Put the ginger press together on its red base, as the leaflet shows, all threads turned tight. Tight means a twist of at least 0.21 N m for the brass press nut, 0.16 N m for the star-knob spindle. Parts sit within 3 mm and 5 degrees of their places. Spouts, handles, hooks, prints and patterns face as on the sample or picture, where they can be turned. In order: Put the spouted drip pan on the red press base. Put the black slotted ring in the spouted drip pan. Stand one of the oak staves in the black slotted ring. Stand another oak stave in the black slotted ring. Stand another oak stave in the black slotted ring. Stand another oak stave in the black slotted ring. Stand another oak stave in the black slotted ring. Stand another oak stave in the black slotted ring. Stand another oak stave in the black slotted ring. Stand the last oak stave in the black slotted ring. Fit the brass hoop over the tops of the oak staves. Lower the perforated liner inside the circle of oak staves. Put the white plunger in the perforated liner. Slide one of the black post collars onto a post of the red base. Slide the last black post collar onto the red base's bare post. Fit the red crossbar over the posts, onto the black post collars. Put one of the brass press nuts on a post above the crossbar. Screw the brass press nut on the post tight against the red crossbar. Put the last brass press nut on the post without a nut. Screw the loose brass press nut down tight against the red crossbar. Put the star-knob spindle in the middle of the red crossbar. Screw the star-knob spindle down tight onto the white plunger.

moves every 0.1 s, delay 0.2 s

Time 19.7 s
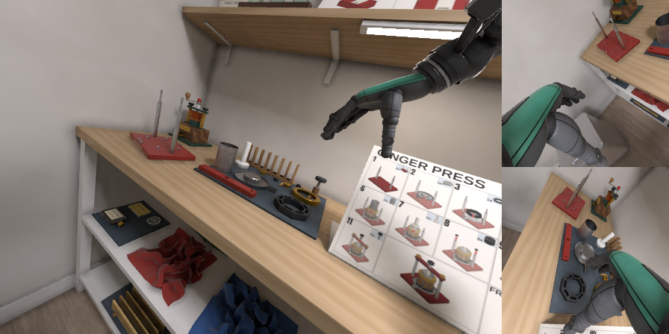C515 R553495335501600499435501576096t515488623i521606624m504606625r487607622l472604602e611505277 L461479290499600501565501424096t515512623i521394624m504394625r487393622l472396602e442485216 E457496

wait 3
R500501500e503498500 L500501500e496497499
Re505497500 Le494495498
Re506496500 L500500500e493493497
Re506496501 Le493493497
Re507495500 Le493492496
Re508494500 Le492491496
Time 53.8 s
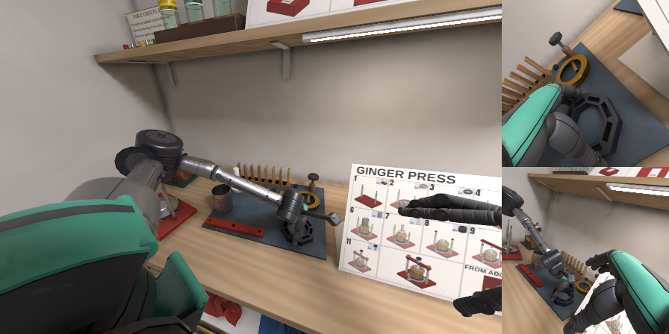C529 R559558286452577542487447584096t515488623i521606624m504606625r487607622l472604602e607553166 L533620349502600502458502409096t515516622i521392623m504394625r488395621l472397603e444537338 E546526

Lt500483505i500507502m500501500r500502501
Lt500475505i499512503m500504500r500503501
L500500500t500475505i499513504m500506501
L500497500i499514504m500507501
L499494501m500508501r501505501
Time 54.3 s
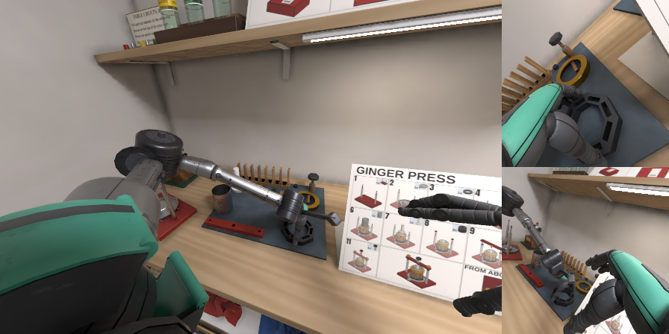C529 R559558286452577542487447584096t515488623i521606624m504606625r487607622l472604602e607553166 L533620348501600501458502409096t515512623i521392623m504392625r487394621l472398604e444537338 E546526

L494488503t499478504i500515504
L488482505
L478476509500501500500e469495490
L470473512
L463472515500501500500
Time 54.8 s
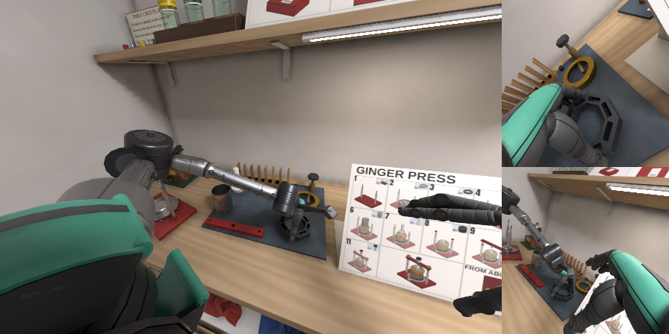C529 R559558286452577542487447584096t515488623i521606624m504606625r487607622l472604602e606553166 L527613351501600502458502409096t515513623i521393623m504393625r487394621l472398604e435536335 E546526

L457473517499501500500
L455473518499502500500
L455473518
L454476518500501501500
L453479518500501501500e470520465
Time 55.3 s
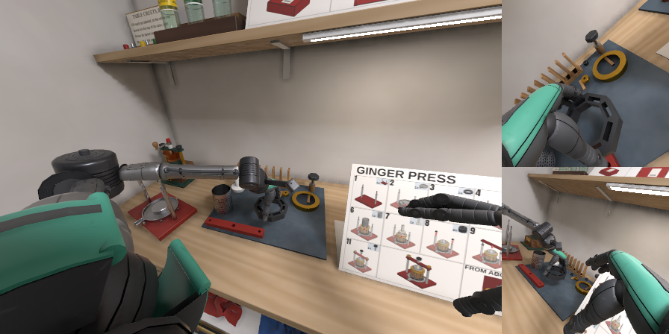C529 R559558286452577542487447584096t515488623i521606624m504606625r487607622l472604602e607553166 L506598360502600501455502411096t515513623i521393623m504393625r487395621l472398604e410543320 E546526

L453481519500502500500e476521466
L452484520500502500500e480518468
L450486519500502501500t498477505e485516471
L450487519500502501500
L451489519500502500500
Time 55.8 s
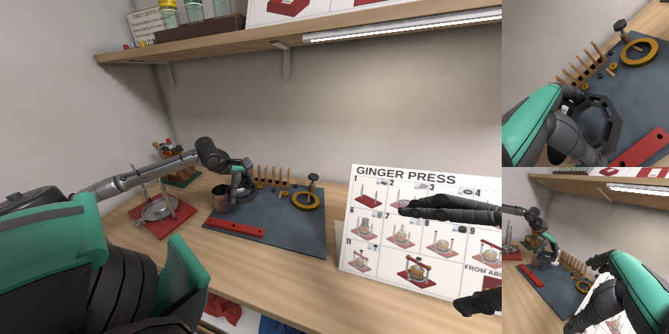C529 R559558286452577542487447584096t515488623i521606624m504606625r487607622l472604602e607553166 L481589370502600502453502412096t515513623i521393623m504393625r487395621l472398604e398553302 E546526

L450493518500502500500
L449497517e495509483
L449500517500502501500e496510485
L448503516500502500500e497508487
L448505515500502500500t501476505i499513504m500506501r501504501e498505490
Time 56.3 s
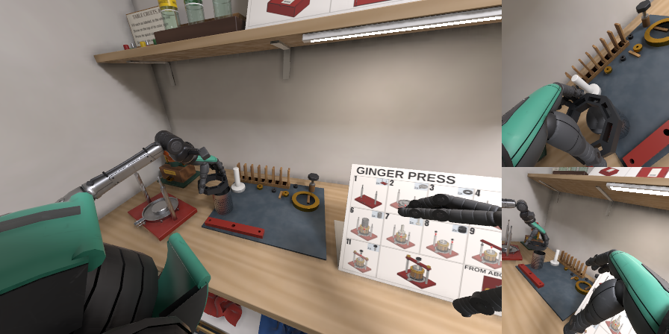C529 R559558286452577542487447584096t515488623i521606624m504606625r487607622l472604602e607553166 L454586380501600502450502413096t514514622i521393623m504393625r487395621l472398604e394558292 E546526

L448506515e499503494
L449507515500502501500e500503497
L449509511
L451511507501502500500
L453515500501502500500
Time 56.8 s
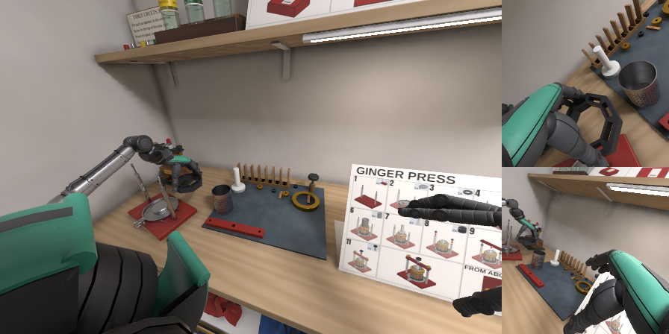C529 R559558286452577542487447584096t515488623i521606624m504606625r487607622l472604602e607553166 L427590388501600501448502415096t515513623i521392623m504393625r487394621l472398604e393560289 E546526

L455520493501502500500
L459524487500502501500e500511487
L464526484500502501500
L473524486
L480520490
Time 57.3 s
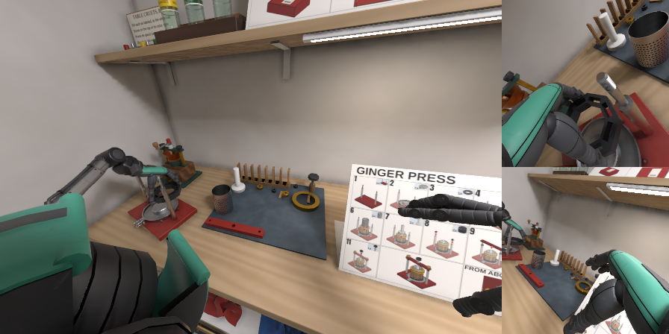C529 R559558286452577542487447584096t515488623i521606624m504606625r487607622l472604602e607553166 L404601384501600502444502417096t515513623i521392623m504393625r487394621l472398604e393564283 E546526

L489514495
L495509497
hold
L500500500
Lt498478504i499515504
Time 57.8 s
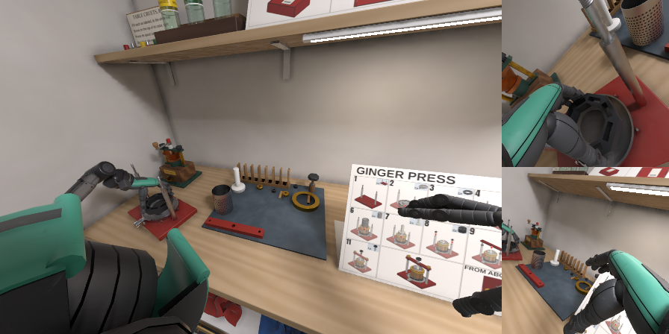C529 R559558286452577542487447584096t515488623i521606624m504606625r487607622l472604602e607553166 L398608381501600502444502417096t515513623i521392623m504393625r487394621l472398604e393566280 E546526

hold
hold
L500500500500501499500
L500501500500501498500t500477505i499513504
L500503500500500497500
L500504501499500498500
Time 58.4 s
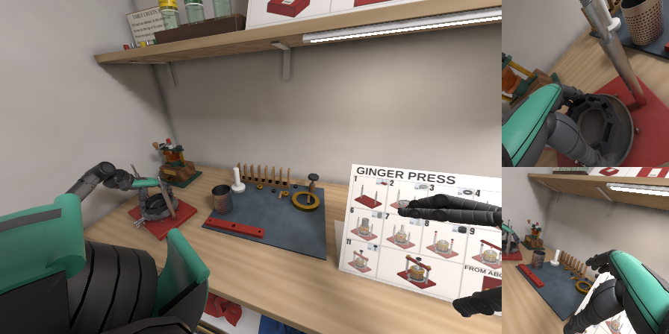C529 R559558286452577542487447584096t515488623i521606624m504606625r487607622l472604602e607553166 L398608382501600502444503417096t514513622i521393624m504393625r487394621l472398604e393567280 E546526

L500504501499500499500
L501504500
L500504499
L500503500
L500502500t501476505
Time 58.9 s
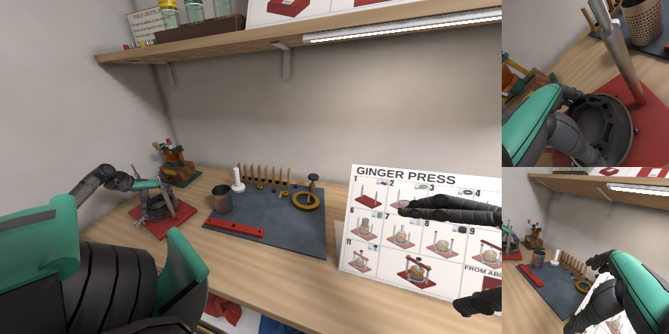C529 R559558286452577542487447584096t515488623i521606624m504606625r487607622l472604602e607553166 L398611382504600501444503417096t514514622i521393624m504393625r487395621l472398604e394567281 E546526

L500501500
hold
hold
hold
L500500500
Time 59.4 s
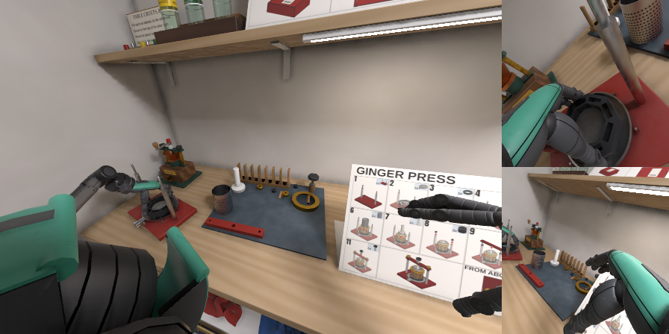C529 R559558286452577542487447584096t515488623i521606624m504606625r487607622l472604602e607553166 L398612382504600501444503417096t514514622i521393624m504393625r487395621l472398604e394568281 E546526

L501502500
L501503500500500499500
L500504500
L500504500500499499500
L500504500499499499500
L500503500
